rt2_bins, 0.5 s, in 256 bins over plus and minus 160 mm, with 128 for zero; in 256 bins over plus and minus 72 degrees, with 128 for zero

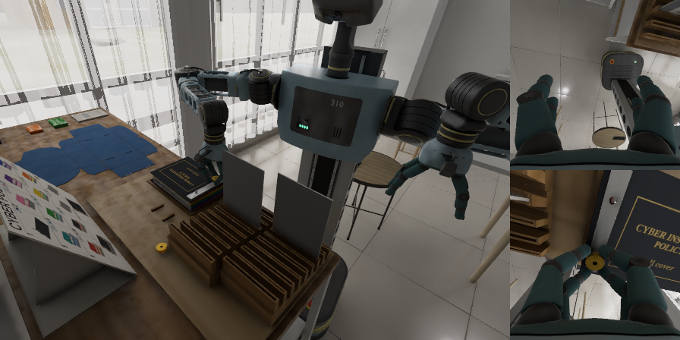R 313 -248 83, 0 0 -100, 11 -99 0, 10, tips 19 -13 132, 19 13 131, -19 13 132, -19 -13 131. L 273 298 234, 0 0 -100, 0 -100 0, 112, tips 19 66 131, 19 -66 131, -19 -66 131, -19 66 131. Base. Camera 854 209 576, -72 -42 -55, -53 85 5

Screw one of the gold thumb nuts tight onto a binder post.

0 128 127 128 128 128 228 233 128 128 128 128 128 128 128 128 128 128 128 128 128 128 128 128 128 128 0 128 128 128 128 128 128 128 128 128 128 128 128 128 128 128
